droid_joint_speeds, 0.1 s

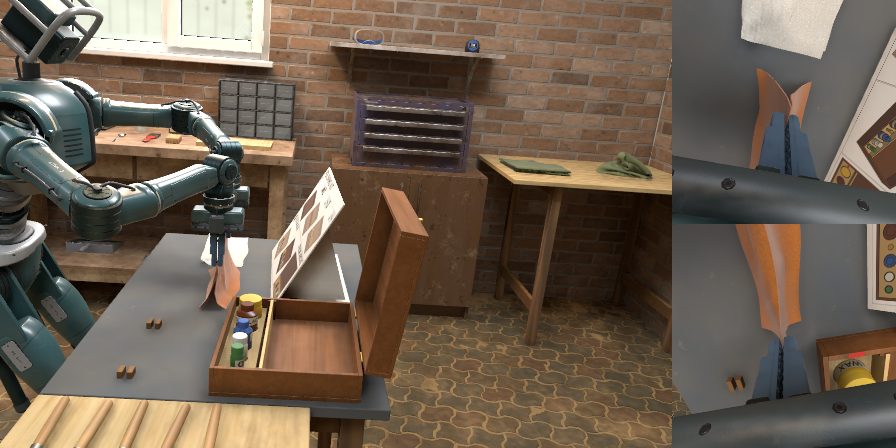R joints 65 45 -65 100 -106 99 143, 471 -222 915, 0 0 -100, 100 -6 0, 2. L joints 90 9 -99 78 -88 81 -24, 483 -13 915, 0 0 -100, 100 -6 0, 2. Torso joints 396. Base. Camera 521 -1559 1404, 15 95 -28, 99 -14 7

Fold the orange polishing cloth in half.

[0.31, -0.39, -0.02, -0.74, 0.00, 0.11, -0.56, 1.00, 0.09, -0.08, 0.07, -0.44, 0.08, 0.13, -0.12, 1.00, 0.000, 0.000, 0.000, 0.00]
